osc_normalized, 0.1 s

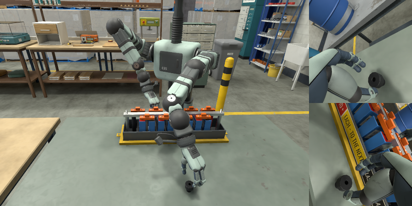R 356 11 63, 0 -1 -100, 50 87 -1, 43, tips 12 12 104, 20 67 105, 6 67 105, -8 34 55. L 688 319 65, 1 0 -100, -50 -87 0, 44, tips 13 -11 104, 20 -67 105, 5 -68 105, -9 -33 55. Base. Camera 1114 392 572, -79 -40 -47, -46 89 2

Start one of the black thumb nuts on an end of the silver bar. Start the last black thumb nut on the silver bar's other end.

[-0.008, 0.002, -0.031, 0.000, 0.000, 0.000, -0.07, 0.000, 0.000, 0.000, 0.000, 0.000, 0.000, 0.000, 0.000, 0.000, 0.000, 0.000, 0.000, 0.003, 0.008, -0.031, 0.000, 0.000, 0.000, -0.09, 0.000, 0.000, 0.000, 0.000, 0.000, 0.000, 0.000, 0.000, 0.000, 0.000, 0.000, 0.000, 0.000, 0.000, 0.000]
